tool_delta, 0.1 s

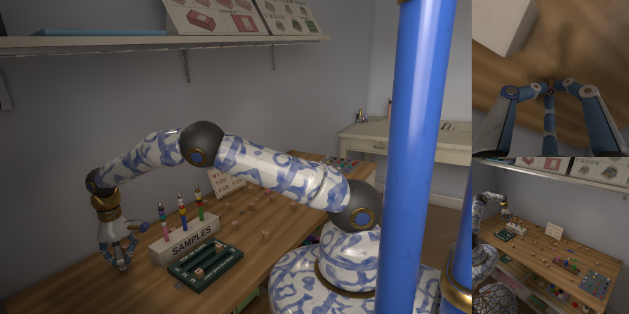R -369 515 672, 0 100 0, -58 0 -81, 15, tips 0 -14 145, 15 6 146, -15 7 146. Base. Camera 546, -3 32 95, 100 9 0

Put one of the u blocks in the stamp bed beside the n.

R500500500500500500485t500504498i490496495m510496495 B500500500
